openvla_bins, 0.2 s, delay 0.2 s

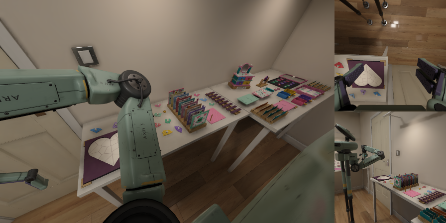R -342 194 236, 0 76 65, -87 33 -38, 120. Base. Head -30 41. Camera 548, 0 -75 -66

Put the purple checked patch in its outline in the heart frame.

128 128 128 128 128 128 255 135 115 124 128 128
